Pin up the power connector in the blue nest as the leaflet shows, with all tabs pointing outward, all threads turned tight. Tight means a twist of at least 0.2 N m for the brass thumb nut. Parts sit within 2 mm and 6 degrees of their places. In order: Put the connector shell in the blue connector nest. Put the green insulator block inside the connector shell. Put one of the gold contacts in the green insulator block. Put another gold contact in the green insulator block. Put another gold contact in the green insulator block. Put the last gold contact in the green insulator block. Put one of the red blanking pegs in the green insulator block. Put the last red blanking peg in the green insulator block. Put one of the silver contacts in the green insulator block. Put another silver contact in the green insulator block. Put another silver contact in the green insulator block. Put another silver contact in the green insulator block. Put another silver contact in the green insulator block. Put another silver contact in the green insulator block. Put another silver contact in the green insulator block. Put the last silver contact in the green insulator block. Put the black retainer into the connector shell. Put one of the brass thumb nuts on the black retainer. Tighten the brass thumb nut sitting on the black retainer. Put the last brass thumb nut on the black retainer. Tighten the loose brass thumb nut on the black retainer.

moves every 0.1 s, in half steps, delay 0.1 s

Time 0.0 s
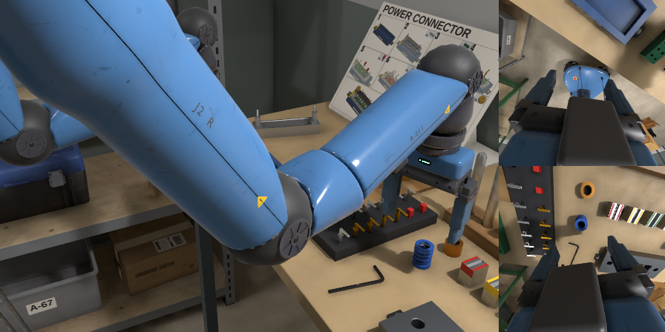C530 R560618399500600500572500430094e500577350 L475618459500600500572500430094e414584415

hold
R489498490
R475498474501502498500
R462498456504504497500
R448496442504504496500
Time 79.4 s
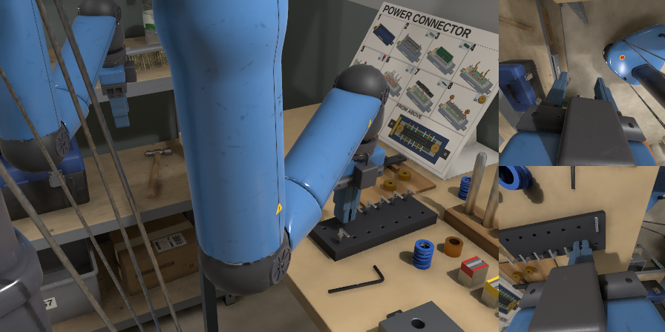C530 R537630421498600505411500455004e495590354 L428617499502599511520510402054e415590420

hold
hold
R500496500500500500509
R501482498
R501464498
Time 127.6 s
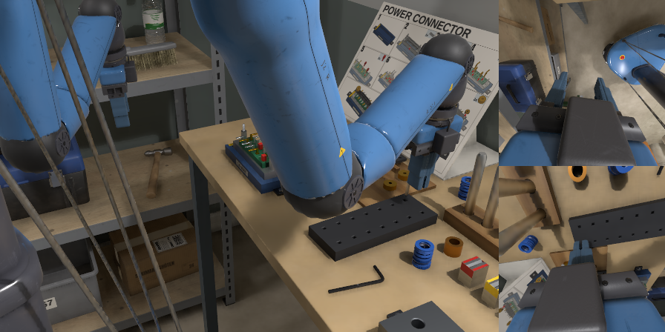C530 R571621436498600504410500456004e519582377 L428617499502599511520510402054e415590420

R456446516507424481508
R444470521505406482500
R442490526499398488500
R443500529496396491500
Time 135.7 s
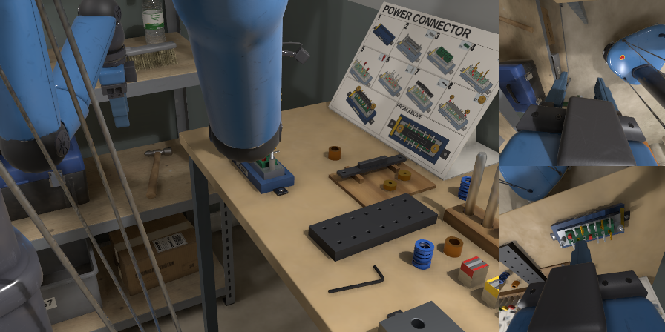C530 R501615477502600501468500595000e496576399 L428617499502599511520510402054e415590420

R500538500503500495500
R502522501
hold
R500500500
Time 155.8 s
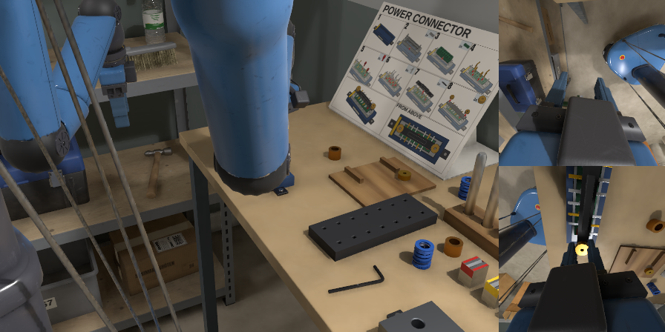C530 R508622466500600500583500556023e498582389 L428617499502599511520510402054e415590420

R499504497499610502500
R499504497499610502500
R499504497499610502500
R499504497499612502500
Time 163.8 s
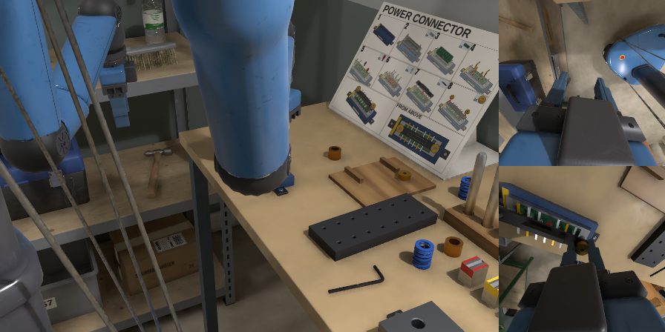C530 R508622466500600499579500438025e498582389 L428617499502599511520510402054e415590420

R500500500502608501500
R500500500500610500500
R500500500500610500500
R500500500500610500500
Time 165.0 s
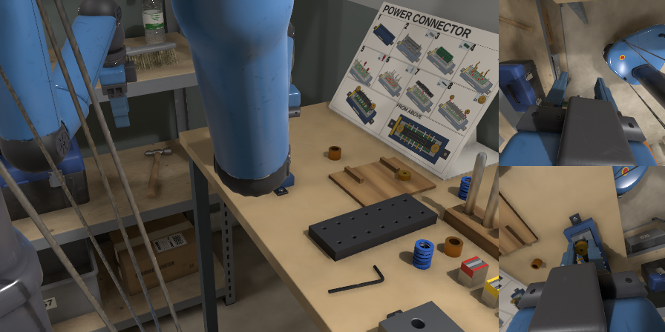C530 R508622466500600500401500483025e498582388 L428617499502599511520510402054e415590420

hold
R500500500500500500510
R500500500500500500506
hold
hold
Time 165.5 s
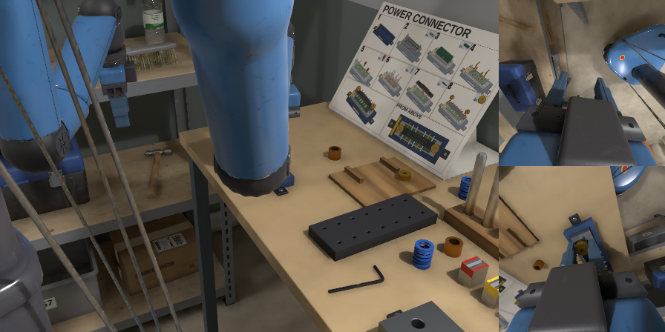C530 R508622466500600500401500485032e498582388 L428617499502599511520510402054e415590420

R500500500500492500500
R500500500500458500500
R500500500500422500500
R500500500502402501500
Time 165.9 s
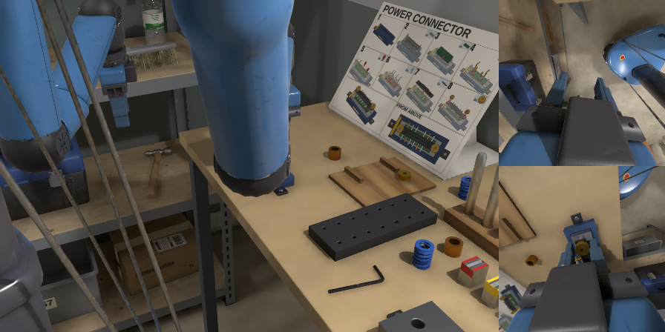C530 R508623466500600500407500464031e498582388 L428617499502599511520510402054e415590420

R500498500502394501500
R501498498500392500500
R501500498500392500500
R500500500500390500500
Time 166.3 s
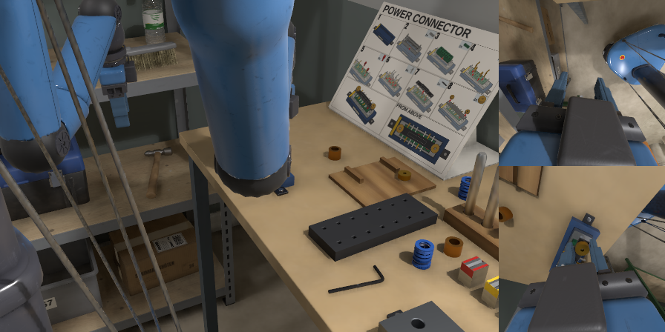C530 R509622466499600500462500407031e498582388 L428617499502599511520510402054e415590420

R500500500501390498500
R500500500501392498500
R498500499500392500500
R498498499500390500500
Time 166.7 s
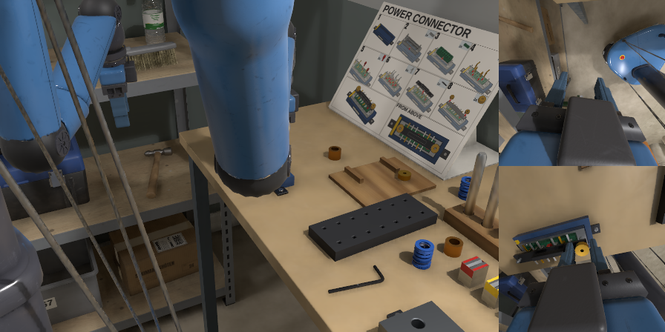C530 R509623466499600500543500410031e498582388 L428617499502599511520510402054e415590420

R500498500500390500500
R500500500500392500500
R500500500500392500500
R500500500501390498500
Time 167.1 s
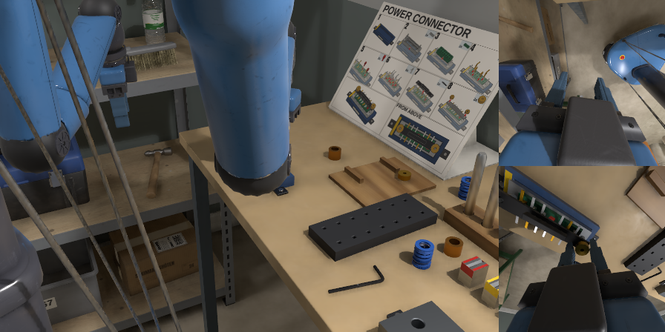C530 R508623466499600499596501472031e498582389 L428617499502599511520510402054e415590420

R500498500501390498500
R500498500500390500500
R500500500500392500500
R501500498500392500500
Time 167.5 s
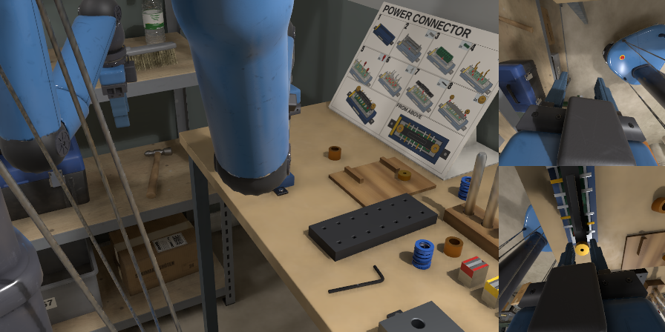C530 R508622466500600499585501553031e498582389 L428617499502599511520510402054e415590420

R501500498500390500500
R500498500500390500500
R500500500501390498500
R500500500503392499500
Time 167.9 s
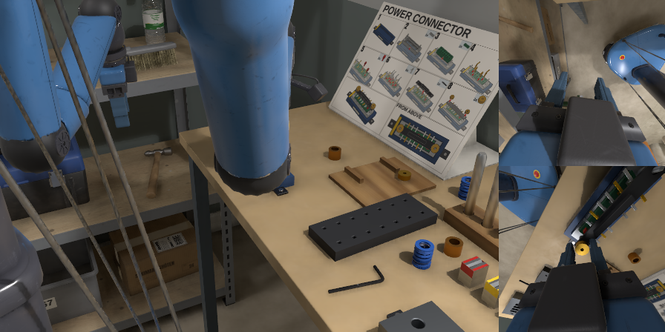C530 R509622466500600499518501598031e498582389 L428617499502599511520510402054e415590420

R500500500500392500500
R500498500500390500500
R500498500500390500500
R500500500500396500500
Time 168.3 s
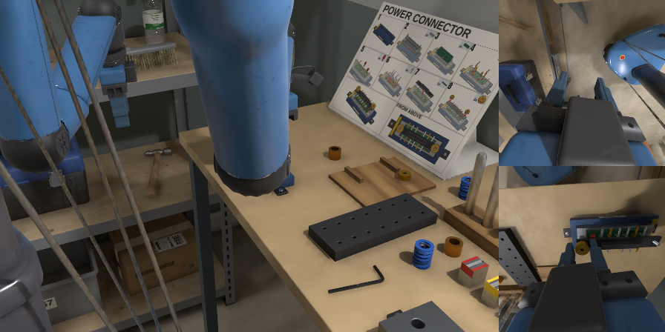C530 R509622466500600500439500579031e498582388 L428617499502599511520510402054e415590420

R500500500500408500469
R500500500500446500500
R500500500500482500500
hold
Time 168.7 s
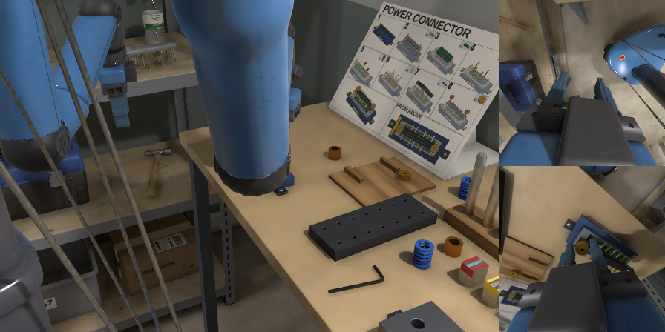C530 R509623466500600500407500536029e498582388 L428617499502599511520510402054e415590420

hold
hold
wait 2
R500498500500542500500
R500498500500584500500
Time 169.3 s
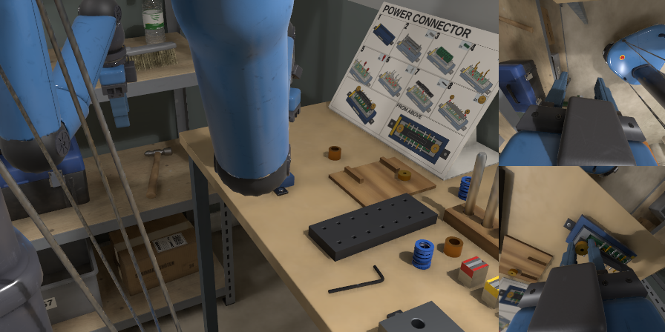C530 R509623466500600500408500540025e498582389 L428617499502599511520510402054e415590420

R500500500500600500500
R500500500500606500500
R500500500500608500500
R500500500500608500500
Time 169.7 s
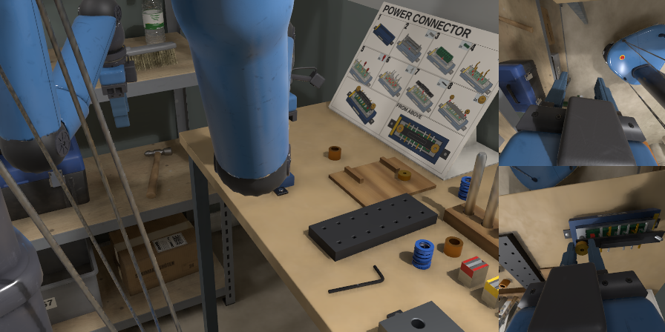C530 R509623466500600500463500593025e498582389 L428617499502599511520510402054e415590420

R500500500500610500500
R500500500500610500500
R500500500500610500500
R500500500500608500500
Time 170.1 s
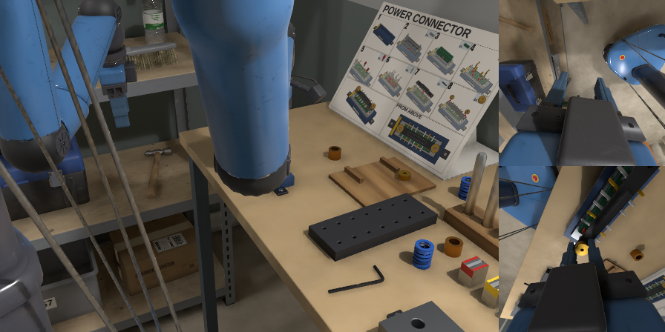C530 R509623466500600500544500590025e498582389 L428617499502599511520510402054e415590420

R500500500500608500500
R500500500499610502500
R500500500499610502500
R500500500500608500500
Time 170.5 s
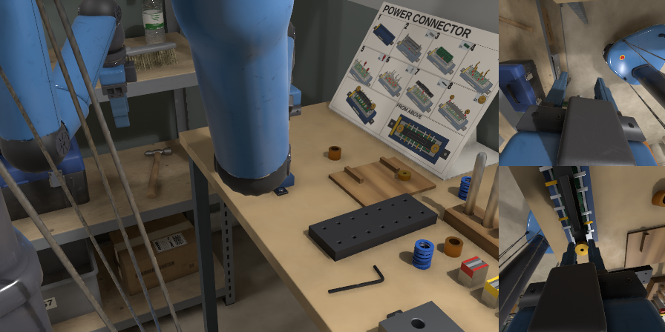C530 R509623466500600499596500527025e498582389 L428617499502599511520510402054e415590420

R500500500500610500500
R500500500500610500500
R500500500499610502500
R500500500501610503500
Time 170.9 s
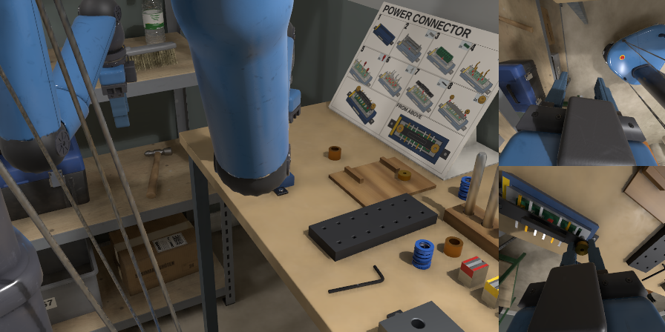C530 R508623466500600499585500447025e498582389 L428617499502599511520510402054e415590420

R500500500502608501500
R500500500500608500500
R500500500500610500500
R500500500500610500500
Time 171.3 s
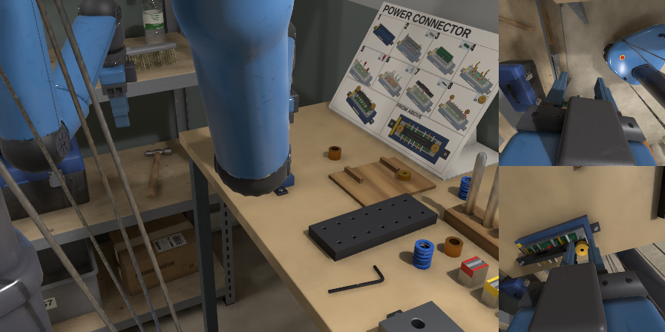C530 R508623466499600500517500402025e498582388 L428617499502599511520510402054e415590420

R500500500500610500500
R500500500500608500500
R500500500500608500500
R500500500500608500500
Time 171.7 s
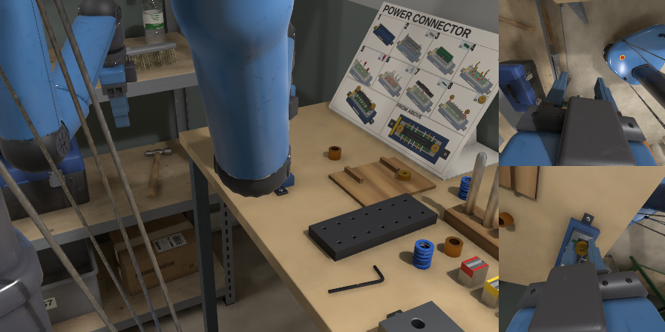C530 R508623466500600500438500421025e498582388 L428617499502599511520510402054e415590420

R500500500500604500500
R500500500499592502500
R500500500499556502500
hold
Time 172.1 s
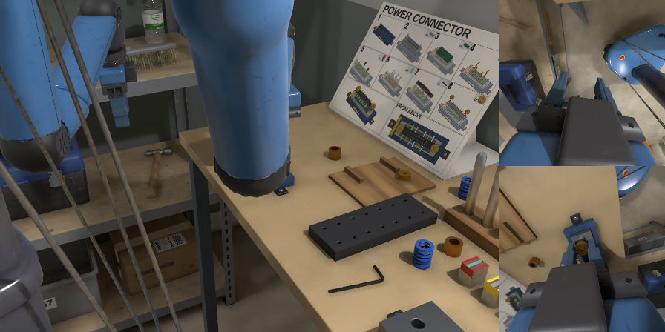C530 R509623466500600500402500481025e498582388 L428617499502599511520510402054e415590420

R500500500500502500500
hold
R500500500500500500510
R500500500500500500506
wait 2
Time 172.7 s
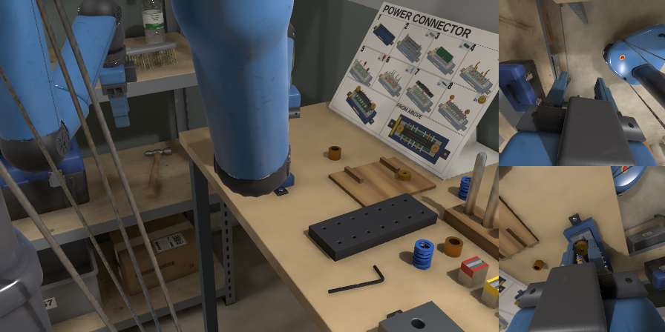C530 R509623466500600500401500485025e498582388 L428617499502599511520510402054e415590420

R500500500500492500500
R501498498500458500500
R501498498500422500500
R500500500500402500500
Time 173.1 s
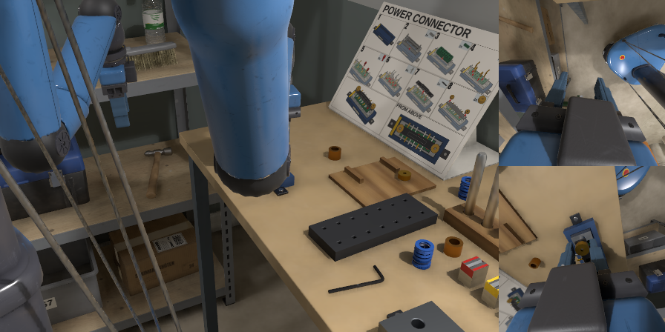C530 R509623466500600500404500471031e498582388 L428617499502599511520510402054e415590420

R498500499500394500500
R498500499500392500500
R500500500500392500500
R500500500500390500500
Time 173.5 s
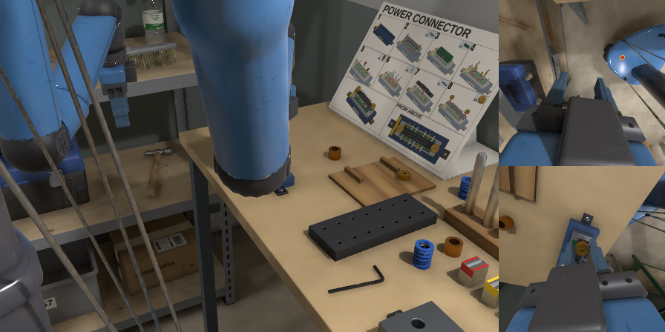C530 R508623466500600500453500412031e498582388 L428617499502599511520510402054e415590420

R500498500500390500500
R500498500500390500500
R500500500500392500500
R500500500500392500500
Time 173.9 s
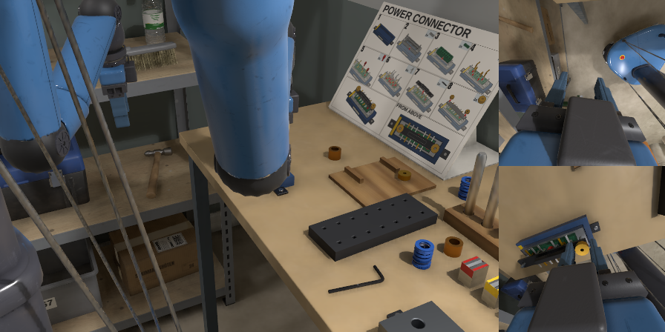C530 R508623466500600500534500406031e498582388 L428617499502599511520510402054e415590420

R500498500500392500500
R500498500500392500500
R500500500500390500500
R500500500500390500500
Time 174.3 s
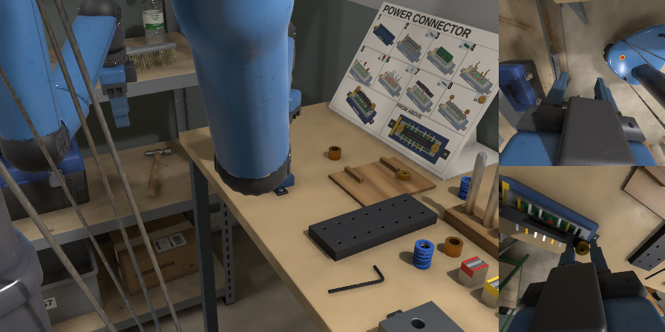C530 R509623466500600499592500462031e498582389 L428617499502599511520510402054e415590420

R500500500500390500500
R501500498500392500500
R500498500502392501500
R500498500502390501500
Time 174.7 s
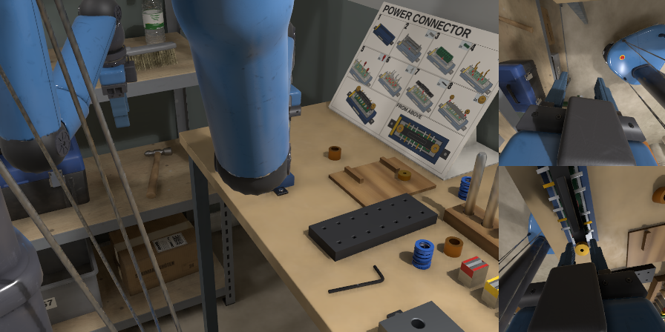C530 R509623466500600499590501543031e498582389 L428617499502599511520510402054e415590420

R500500500501390498500
R501500498501392498500
R500500500500392500500
R500500500500390500500
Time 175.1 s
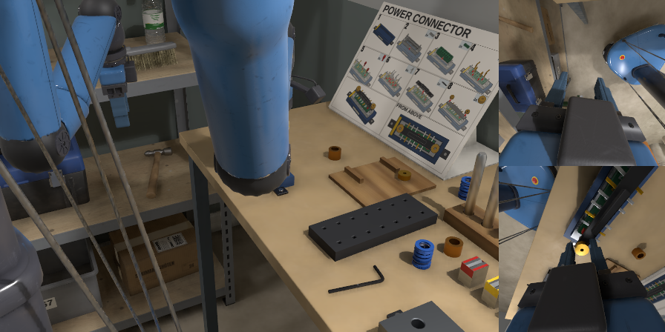C530 R509623466500600500528500596031e498582388 L428617499502599511520510402054e415590420

R500500500500390500500
R500498500501390498500
R500498500501392498500
R498500499500398500500
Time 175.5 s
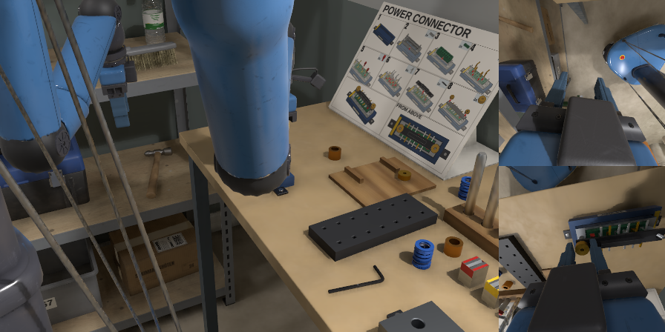C530 R509623466500600500447500585031e498582388 L428617499502599511520510402054e415590420

R498500499500408500469
R500500500500444500500
hold
R500500500500498500500
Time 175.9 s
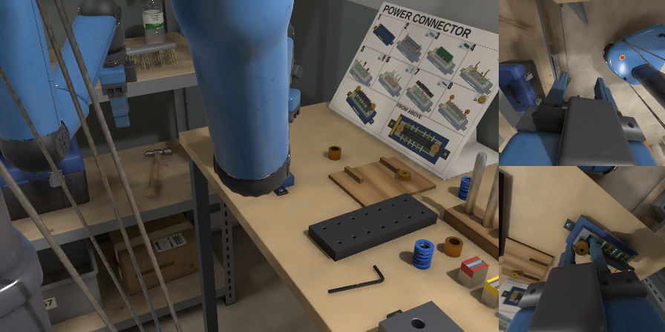C530 R508623466501600500407500537031e498582388 L428617499502599511520510402054e415590420

hold
hold
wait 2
R500498500500540500500
R500498500500582500500
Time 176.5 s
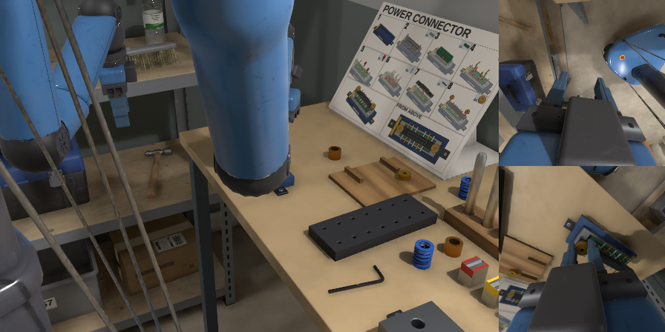C530 R509623466501600500407500536023e498582388 L428617499502599511520510402054e415590420

R500500500500600500500
R500500500500606500500
R500500500500610500500
R500500500500610500500
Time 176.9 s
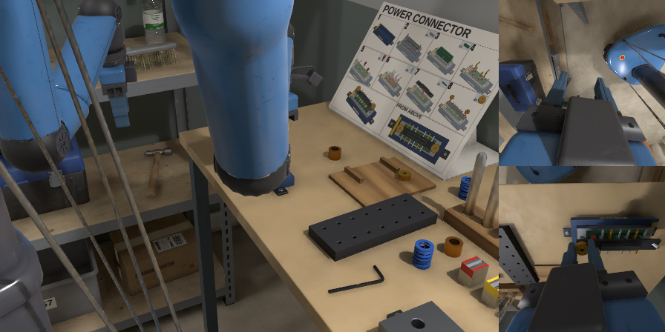C530 R509623466501600500453501588023e498582389 L428617499502599511520510402054e415590420

R500500500500608500500
R500500500500608500500
R500500500500610500500
R500500500500610500500
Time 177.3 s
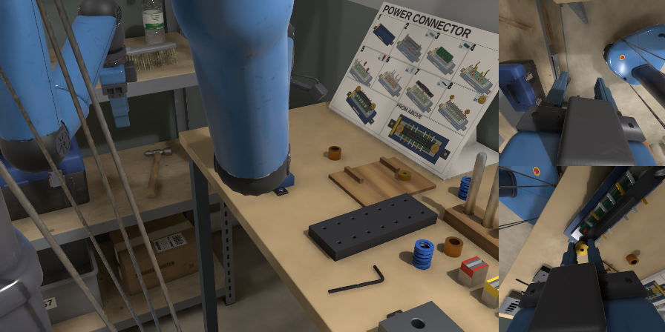C530 R509623466501600499534500594023e498582389 L428617499502599511520510402054e415590420

R500500500500610500500
R500500500500610500500
R500500500500608500500
R500500500500608500500
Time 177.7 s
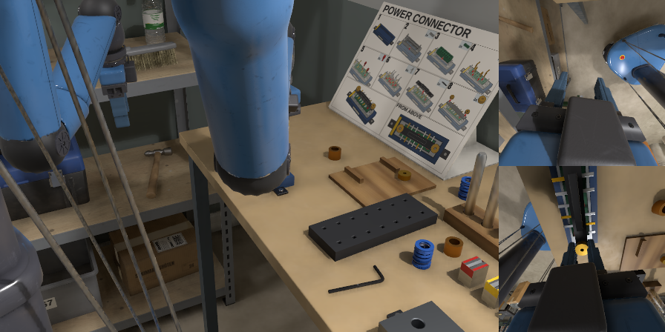C530 R509623466500600499593500537023e498582389 L428617499502599511520510402054e415590420

R500500500500610500500
R500500500500610500500
R500500500500610500500
R500500500500610500500
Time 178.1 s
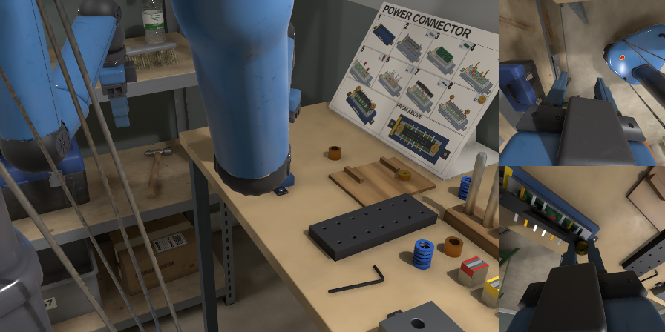C530 R508623466500600499590500456023e498582389 L428617499502599511520510402054e415590420

R500500500500610500500
R500500500500608500500
R500500500500608500500
R500500500500610500500
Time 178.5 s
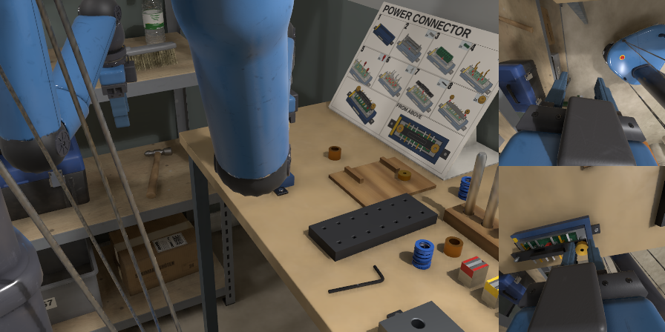C530 R508623466500600500527500404023e498582388 L428617499502599511520510402054e415590420

R500500500500608500500
R500500500500608500500
R500500500500610500500
R500500500500608500500
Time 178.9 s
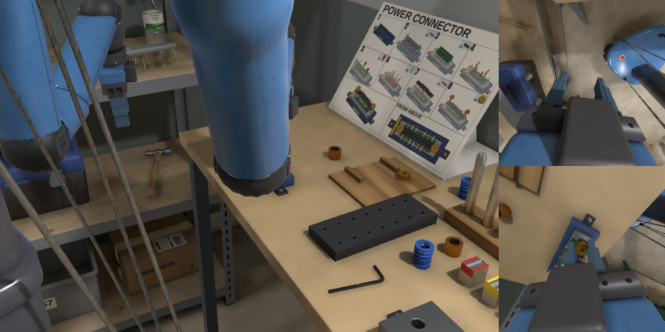C530 R508623466500600500447500415023e498582388 L428617499502599511520510402054e415590420

R500500500500604500500
R500500500500592500500
R500500500500556500500
hold
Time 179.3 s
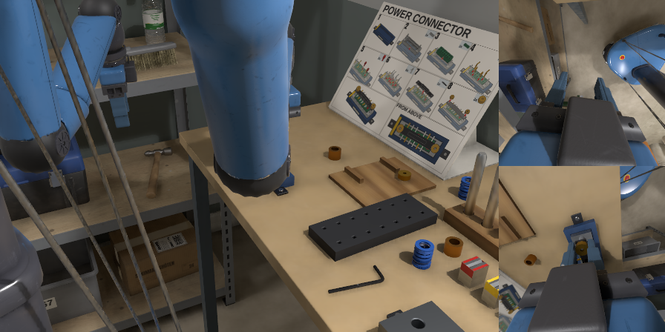C530 R509623466500600500403500477023e498582388 L428617499502599511520510402054e415590420

hold
hold
R500500500500500500510
R500500500500500500508
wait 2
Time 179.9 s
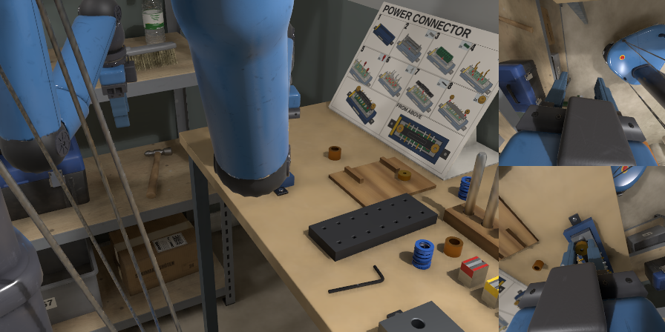C530 R509623466500600500401500485023e498582388 L428617499502599511520510402054e415590420

hold
hold
R501498498500478500500
R501498498500438500500
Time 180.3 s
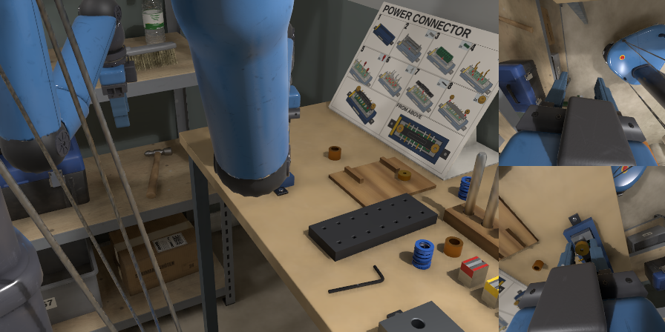C530 R509623466500600500402500482031e498582388 L428617499502599511520510402054e415590420

R500500500500406500500
R500500500500394500500
R500500500500390500500
R500500500500388500500
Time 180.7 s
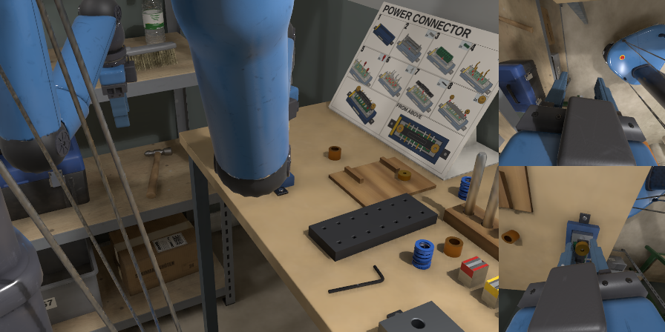C530 R509623466500600500437500423031e498582388 L428617499502599511520510402054e415590420

R498500499500388500500
R498498499500388500500
R500498500500388500500
R500500500500388500500
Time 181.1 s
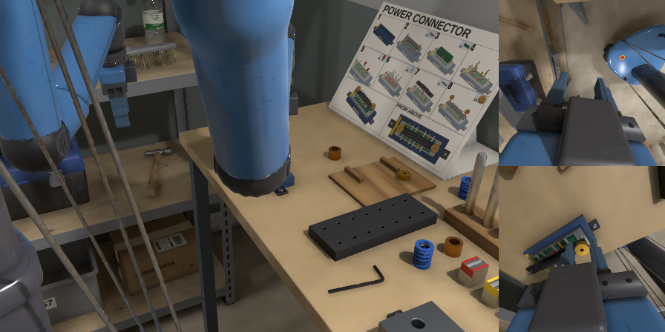C530 R508623466500600500518500402031e498582388 L428617499502599511520510402054e415590420

R500500500500388500500
R500500500500388500500
R500498500500388500500
R500498500500388500500
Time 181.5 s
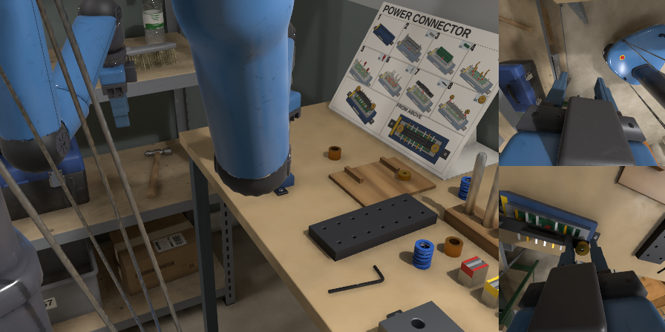C530 R508623466500600500586500449031e498582388 L428617499502599511520510402054e415590420

R500498500500388500500
R501500498500388500500
R501500498500388500500
R500500500500388500500
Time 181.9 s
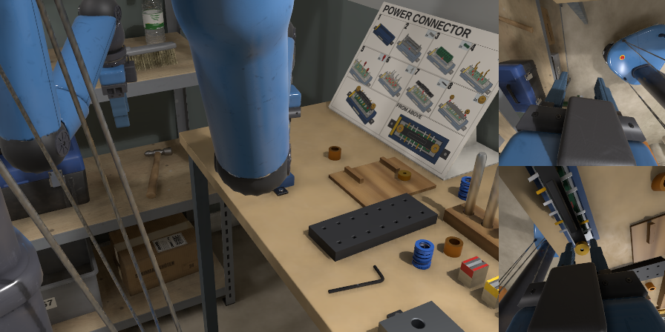C530 R509623465500600499595501532031e498582389 L428617499502599511520510402054e415590420

R500500500501392498500
R500500500503396499500
R500498500500424500469
R500498500500466500500
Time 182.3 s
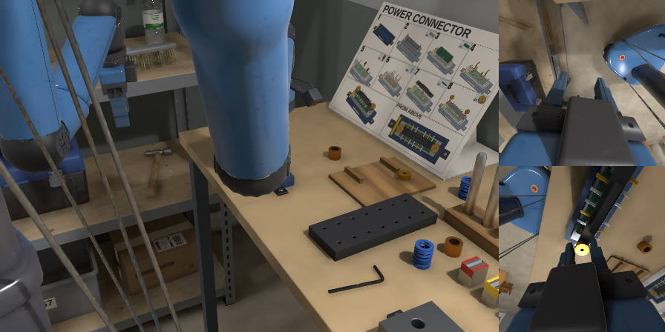C530 R509623466500600500544500590031e498582388 L428617499502599511520510402054e415590420

R500500500500492500500
hold
R500500500500500500500
hold
R500500500500522500500
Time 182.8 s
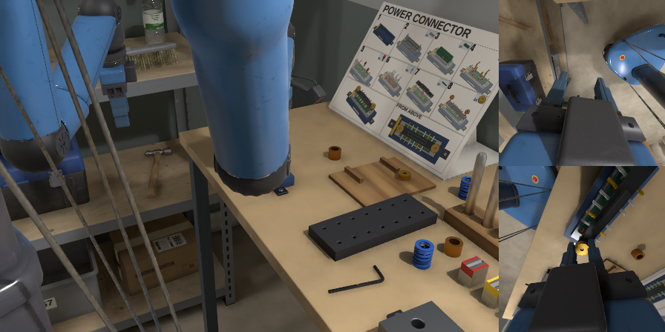C530 R509623466500600500536500593025e498582389 L428617499502599511520510402054e415590420

R500500500500562500500
R500500500500592500500
R500500500500606500500
R500500500499610502500
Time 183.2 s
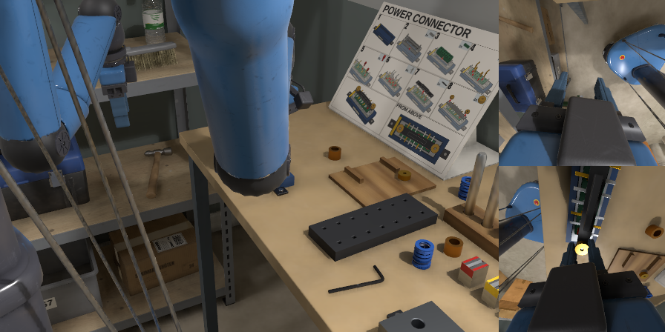C530 R509623466500600500578500563025e498582389 L428617499502599511520510402054e415590420

R500500500499612502500
R500502500500612500500
R500502500500612500500
R500502500499610502500
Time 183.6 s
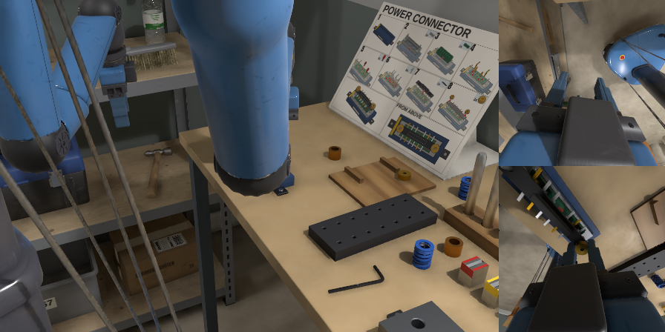C530 R509623466500600500599500483025e498582388 L428617499502599511520510402054e415590420

R500502500499610502500
R500502500500612500500
R500502500500612500500
R500500500500612500500
